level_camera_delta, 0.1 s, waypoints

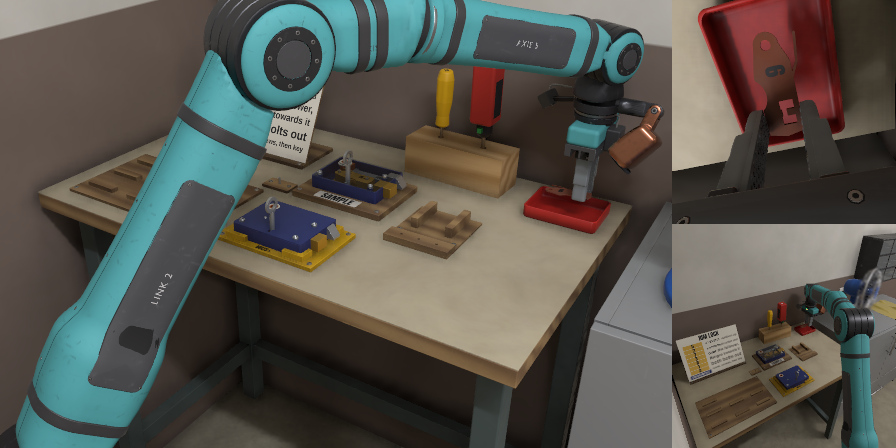R 396 533 1107, 0 100 0, 55 0 83, 25. Camera 582, 0 47 88, 100 0 0

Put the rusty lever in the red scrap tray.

R502534502500499500496
